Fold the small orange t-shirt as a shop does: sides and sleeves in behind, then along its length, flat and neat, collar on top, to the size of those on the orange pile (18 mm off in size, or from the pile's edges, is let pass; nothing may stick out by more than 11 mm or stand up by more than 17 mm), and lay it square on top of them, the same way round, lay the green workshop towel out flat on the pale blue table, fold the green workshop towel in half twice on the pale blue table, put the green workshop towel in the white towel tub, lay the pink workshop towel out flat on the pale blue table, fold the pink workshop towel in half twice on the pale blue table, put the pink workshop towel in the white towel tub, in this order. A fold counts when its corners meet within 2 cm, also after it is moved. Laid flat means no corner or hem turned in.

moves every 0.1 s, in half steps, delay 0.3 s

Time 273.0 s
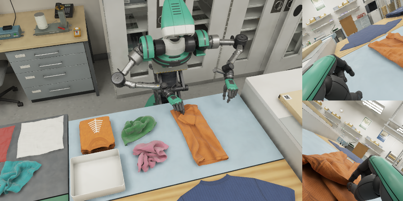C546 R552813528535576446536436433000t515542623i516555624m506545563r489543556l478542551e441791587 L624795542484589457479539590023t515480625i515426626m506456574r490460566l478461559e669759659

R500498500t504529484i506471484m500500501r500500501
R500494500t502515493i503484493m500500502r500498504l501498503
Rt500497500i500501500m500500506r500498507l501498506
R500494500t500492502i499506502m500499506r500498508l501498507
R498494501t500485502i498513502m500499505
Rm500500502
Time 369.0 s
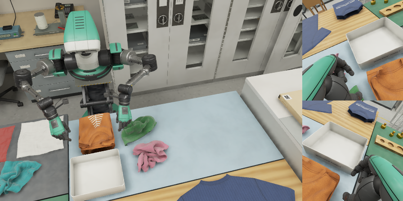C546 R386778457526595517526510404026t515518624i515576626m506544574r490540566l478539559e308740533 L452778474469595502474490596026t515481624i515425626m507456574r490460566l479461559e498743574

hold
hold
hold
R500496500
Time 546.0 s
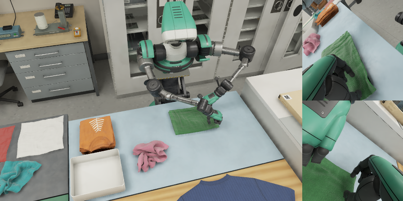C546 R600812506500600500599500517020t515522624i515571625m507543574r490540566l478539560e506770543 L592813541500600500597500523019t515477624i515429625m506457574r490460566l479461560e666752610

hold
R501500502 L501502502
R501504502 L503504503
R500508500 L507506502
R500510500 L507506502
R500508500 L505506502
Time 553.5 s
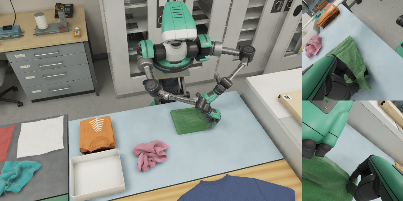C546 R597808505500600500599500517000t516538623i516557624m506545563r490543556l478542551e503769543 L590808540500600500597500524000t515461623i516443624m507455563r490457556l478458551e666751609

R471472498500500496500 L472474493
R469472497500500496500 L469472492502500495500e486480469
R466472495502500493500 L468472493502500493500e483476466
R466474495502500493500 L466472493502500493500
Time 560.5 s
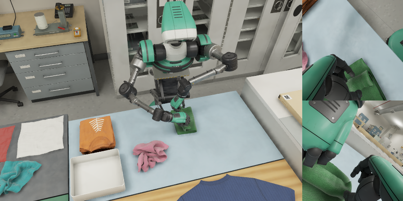C546 R553803497538592507591461515022t515521624i515573625m507544574r490540566l478539559e462782550 L547803531538592509589461522021t515478625i515428625m506457574r490460566l479461560e626736567

R509494507496500525500 L511496500494500525500t500502500i500498500
R509494507496500525500t500497500i500502500 L510496503494500525500t500502500i500498500
R510494509495500527500 L511496502493500526500t500503500i500497500
R510494509495500527500t500497500i500502500 L511496502494500525500
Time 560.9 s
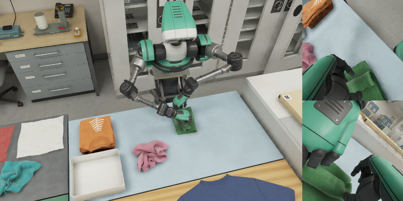C546 R554801499522597504596478516026t515518624i515576625m507544574r490540566l478539559e464777547 L548802530522597506595478523024t515481625i515425625m506457574r490460566l479461560e636740572

R511496507494500525500i500502500 L511498502494500525500t500503500i500497500
R511498507496500525500t500498500i500503500 L510500503494500525500e536526529
R510500505496500525500t500498500 L509502501493500526500t500503500i500497500e538524533
R510502503495500527500t501498500i500502500 L509502501493500526500
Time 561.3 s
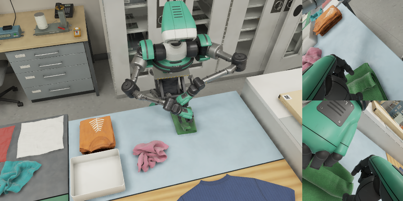C546 R555801500504600501599496517030t515515624i515578625m507544574r490540566l478539559e469772544 L549801531504600501597496523029t515484625i515422625m506457574r490460566l479461560e644746577

R507506502495500527500t501497500i500502500 L509504501494500525500t500503500i500498500
R508510504494500525500i500502500 L508510504494500525500i500498500
R507512502496500523500t500498500i500502500 L507514502496500523500t500503500i500498500
R507512502497500520500t500498500i500502500 L505516502495500521500i500498500
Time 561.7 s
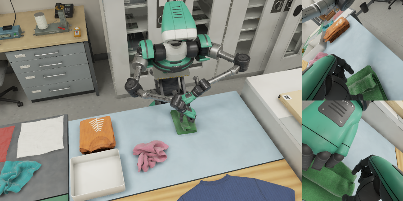C546 R556801501486599498598514517034t515513624i515581625m507544574r490540566l478539559e475767541 L551801531486599497596515523033t515487625i515419625m506457574r490460566l479461560e651752584

R505512502498500518500 L505514502495500517500
R503510501498500511500 L503510501496500512500
R501504502498500507500
R500500500 L500502500
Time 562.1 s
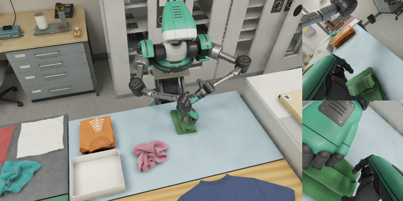C546 R557803501471595495594530516038t515510624i515583625m507544574r490540566l478539559e481765540 L551804531471595493593530522037t515489625i515417625m506457574r490460566l479461560e655759589

hold
hold
hold
L498498501501500502500e499486496
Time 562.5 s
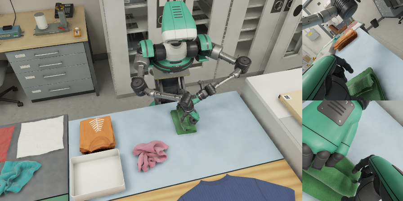C546 R557804501466594495593534516039t515510624i515583625m507544574r490540566l478539559e482765540 L551805531467594492591534522038t515490625i515417625m506457574r490460566l479461560e655760590

Le500468496
Le497456492
Le495452491
Le496450495
Le493454494
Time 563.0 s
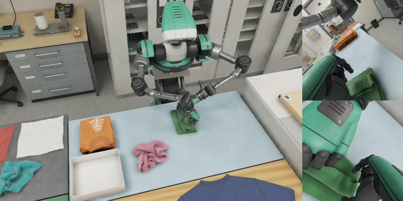C546 R557804501466594495593534516039t515510624i515583625m507544574r490540566l478539559e482765540 L551805531466594492591535522038t515490625i515417625m506457574r490460566l479461560e655755589

L500498500
hold
hold
R500502500 L501502502
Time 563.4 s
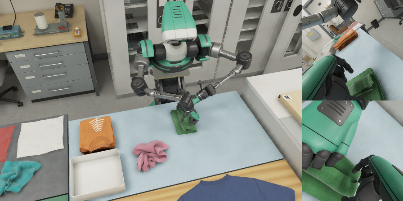C546 R557804501466594495593534516039t515510624i515583625m507544574r490540566l478539559e482765540 L551805531466594493591535522038t515490625i515417625m506457574r490460566l479461560e654747587

R500506500 L501504502
R500510500 L499508503
R501512497 L496510501499498498500e497492497
R501514497 L494512502e496492495
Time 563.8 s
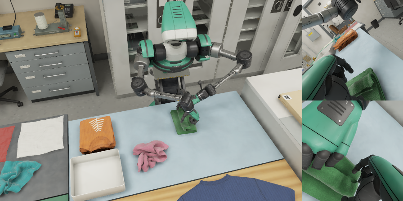C546 R557805501466594495593534516039t515510624i515583625m507544574r490540566l478539559e482765540 L551805531466594493591534522038t515490625i515417625m506457574r490460566l479461560e654747588

R500514500 L494510502e496496495
R498516501 L494514502e495504493
R497512499 L493512498
R493512498 L491512499
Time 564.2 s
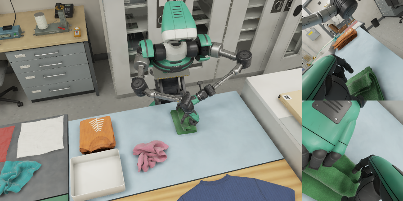C546 R557808500466594495593534516039t515510624i515583625m507544574r490540566l478539559e482766540 L551808531467594492591534523038t515490625i515417625m506457574r490460566l479461560e653747587

R489510498e487498500 L489510498
R485506499 L487504499
R484500497 L484500497
R484496497 L484496497
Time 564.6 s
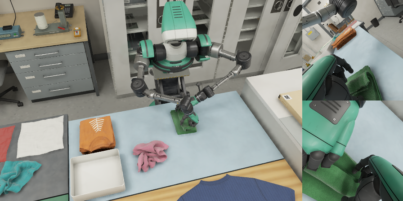C546 R556810500466594495593534516039t515510624i515583625m507544574r490540566l478539559e481767540 L549810531467594492591534523038t515490625i515417625m506457574r490460566l479461560e652748585

R484492497 L484494497
R487490499 L487490499498500501500t501501500
R489486498 L489486498
R491486499 L491486499
